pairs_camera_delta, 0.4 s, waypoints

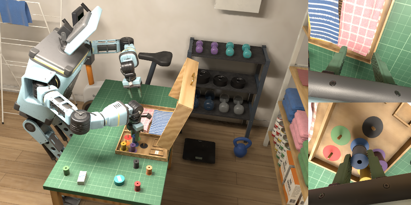R -111 200 1822, -4 81 58, 57 50 -65, 31. L -116 -45 2020, 21 82 53, -96 8 25, 50. Base. Camera 1280, 4 -82 -57

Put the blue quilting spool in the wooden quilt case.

R: position x=-1 y=+13 z=+9 grip=-3 | L: position x=+0 y=+0 z=+0 | base forward=+0 left=+0 turn_left=+0.0
